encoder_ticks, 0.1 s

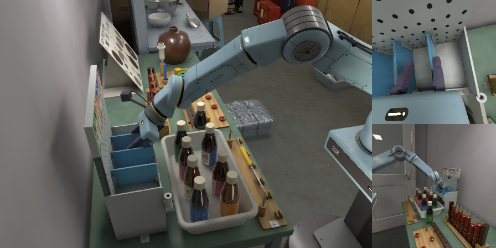R joints 0 56 -21 76 90 24 83, 817 -126 185, 76 0 -65, 0 -100 0, 42. Torso joints 574. Base. Camera 781 545 726, -15 -78 -61, -98 20 -2
2051,2685,1808,2912,3069,2321,2995,42,574,0,0,2048

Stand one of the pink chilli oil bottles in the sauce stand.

2051,2684,1808,2914,3071,2321,2993,42,574,0,0,2048
